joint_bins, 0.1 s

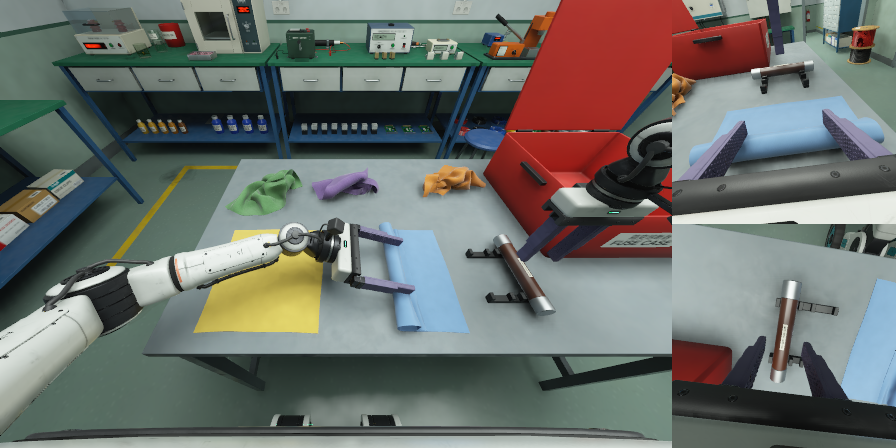R joints 79 77 -78 100 -92 92 -157, 422 -441 897, 0 0 -100, 0 100 0, 56. L joints 53 23 -80 87 -63 30 -67, 431 -154 847, -1 -94 -34, -100 1 1, 118. Torso joints 333. Base. Head 0 48. Camera 149 0 1300, 67 0 -74, 0 -100 0

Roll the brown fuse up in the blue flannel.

128 128 128 128 128 128 128 112 129 124 127 125 127 127 129 236 128 128 128 128 128 128
